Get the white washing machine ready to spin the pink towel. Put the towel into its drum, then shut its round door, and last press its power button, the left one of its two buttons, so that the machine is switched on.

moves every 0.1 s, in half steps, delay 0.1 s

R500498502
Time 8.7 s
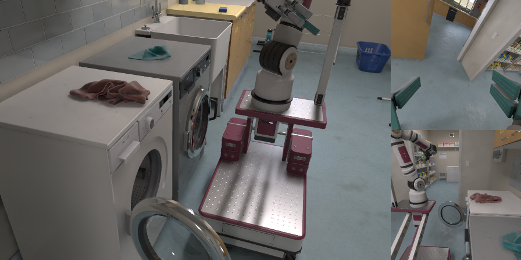C530 R580547477562539432444461427120e606499574

R487504507504504498500
R467516513509510495500
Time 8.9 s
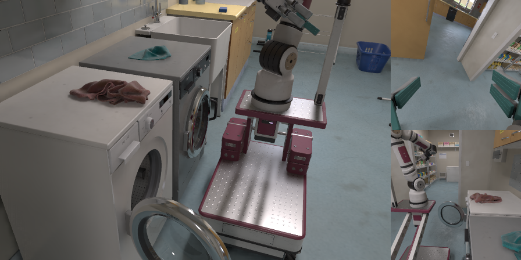C530 R579548477561540432443462427120e606499574

R444528519513516491500
R425538525517522490500e473492485
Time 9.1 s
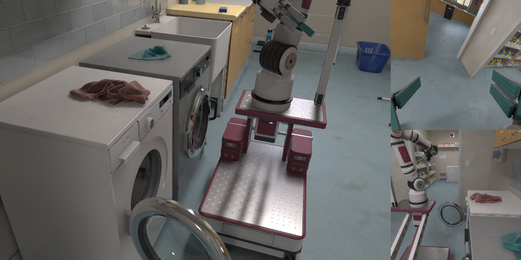C530 R573551479558541430438467429120e604498572

R415544532521526490500e467492487
R415546532521528490500
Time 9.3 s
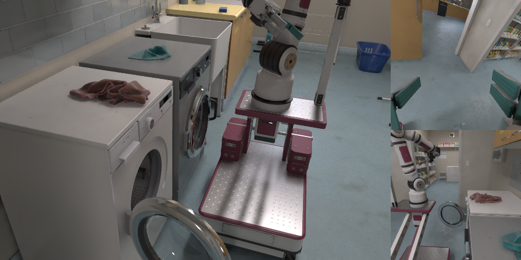C530 R564557483553544428430475433120e600497571

R415544532519530490500
R412544536519530490500
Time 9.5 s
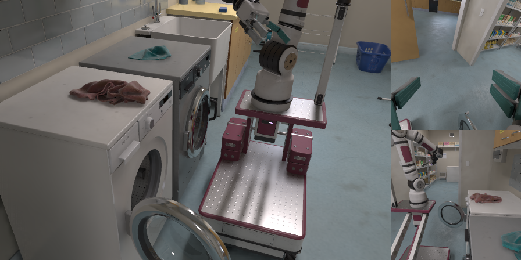C530 R554562486547547425422483440120e597496568

R412544538519530490500
R414542536517532492500
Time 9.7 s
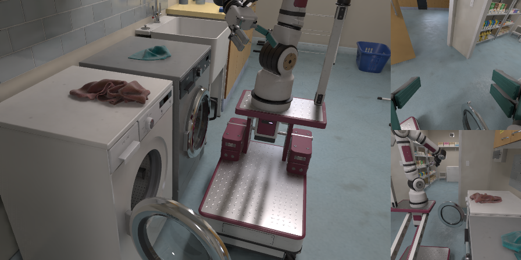C530 R545567490541550424415491449120e593495565

R414540536517532494500
R414540540517534494500
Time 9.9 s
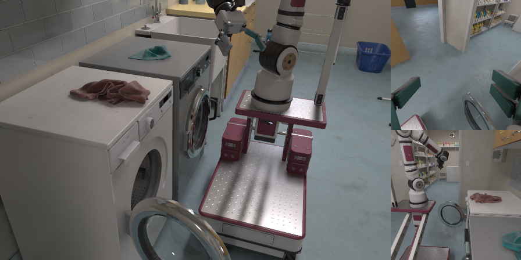C530 R535572494533554422409496459120e589495562

R416540540515534493500
R418538541514534495500
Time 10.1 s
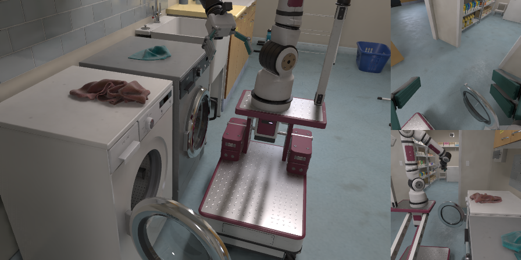C530 R526577499524557422404501471120e584495560

R420536543514534495500
R422534543513534495500
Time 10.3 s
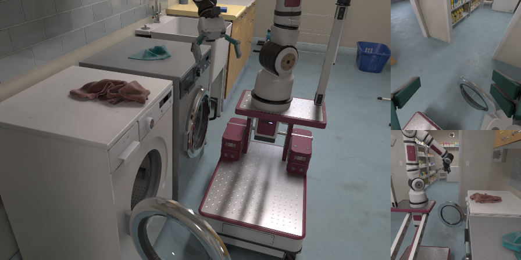C530 R517581503516561422401505484120e580495559

R420534543512534497500
R419534547512536497500
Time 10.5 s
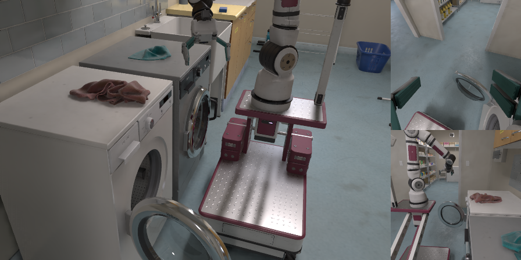C530 R508585508507564424400507497120e576495557

R423532547512536497500
R423532547512536497500
